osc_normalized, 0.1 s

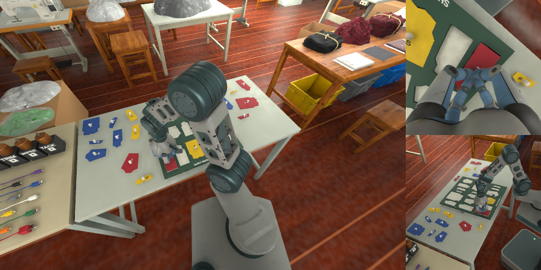R 396 310 39, 0 0 -100, -15 99 0, 6, tips 0 -13 157, 13 0 156, 0 12 157, -12 0 157. Base. Head -4 54. Camera 13 159 722, 59 -4 -81, -6 -100 0

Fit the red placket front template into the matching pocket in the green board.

[0.001, 0.001, -0.013, 0.000, 0.000, 0.000, 1.00, 0.000, 0.000, 0.000, 0.000, 0.000, 0.000, 0.000, 0.000, 0.000, 0.000, 0.000, 0.000, 0.000, 0.000, 0.000, 0.000, 0.000]
